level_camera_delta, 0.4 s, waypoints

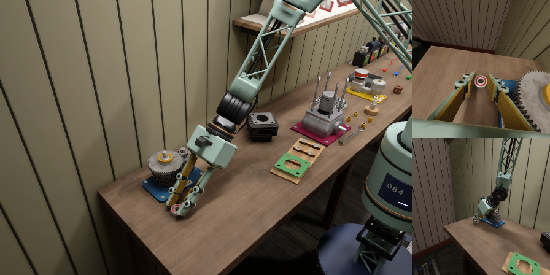R -80 722 679, -50 74 -45, -68 0 74, 39. Base. Camera 1680, 0 57 82, 100 -1 0

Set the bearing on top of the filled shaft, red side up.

R506415507500500500461 B500500500
